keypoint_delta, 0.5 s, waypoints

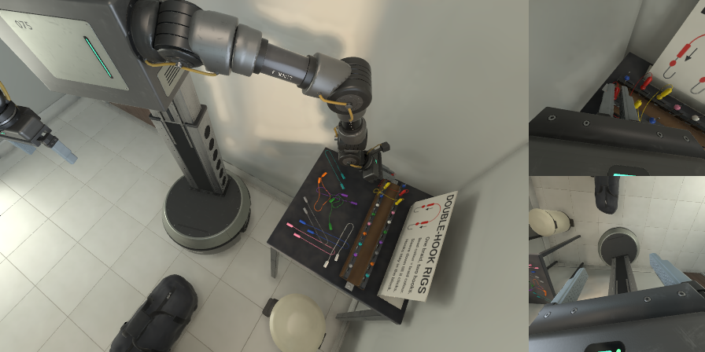R -532 500 355, 0 100 0, -97 0 25, 110. L 443 838 471, 84 53 -14, -16 0 -99, 11. Base. Camera 1689, -2 87 49, 100 3 0

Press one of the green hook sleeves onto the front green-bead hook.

R500500500 L495492496498508503496508518 B500500500
